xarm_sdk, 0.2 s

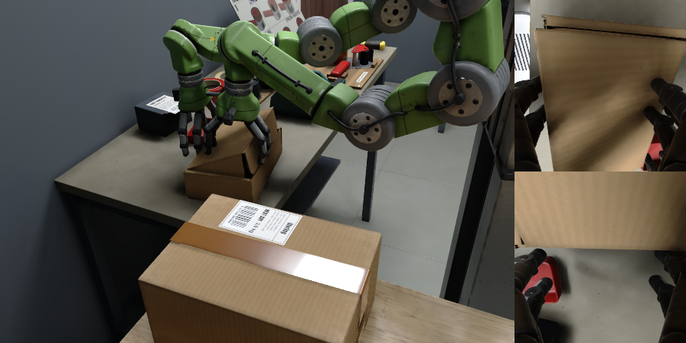R 598 -47 66, -5 0 -100, 4 100 0, 116, tips 19 -66 147, 18 66 147, -18 66 147, -18 -66 147. L 478 54 99, 10 0 -99, 99 -3 10, 108, tips 18 62 146, 18 -62 146, -18 -64 146, -18 61 146. Base. Camera 195 967 665, 21 -81 -55, -97 -22 -5
right.set_servo_cartesian([598.4, -47.2, 65.7, 179.9, -3.0, 177.9])
right.set_gripper_position(783)
right.move_thumb(18.7, -65.7, 146.8)
right.move_index(18.4, 66.5, 146.9)
right.move_middle(-18.4, 66.0, 146.6)
right.move_ring(-18.4, -66.0, 146.6)
left.set_servo_cartesian([477.7, 54.1, 99.0, 174.2, -0.1, 88.2])
left.set_gripper_position(726)
left.move_thumb(18.3, 61.9, 145.8)
left.move_index(18.4, -61.9, 146.4)
left.move_middle(-18.4, -63.7, 146.3)
left.move_ring(-18.4, 61.2, 146.2)
base.move(0.0, 0.0, 0.0)

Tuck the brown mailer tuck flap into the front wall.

right.set_servo_cartesian([597.9, -47.1, 65.7, 179.9, -3.0, 178.0])
right.set_gripper_position(790)
right.move_thumb(18.8, -65.8, 146.7)
right.move_index(18.4, 67.8, 146.5)
right.move_middle(-18.4, 66.2, 146.2)
right.move_ring(-18.4, -66.1, 146.2)
left.set_servo_cartesian([476.4, 54.5, 97.3, 175.2, 0.2, 88.2])
left.set_gripper_position(614)
left.move_thumb(18.3, 57.9, 145.8)
left.move_index(18.4, -56.9, 146.4)
left.move_middle(-18.4, -58.7, 146.3)
left.move_ring(-18.4, 60.2, 146.2)
base.move(0.0, -0.2, 0.0)
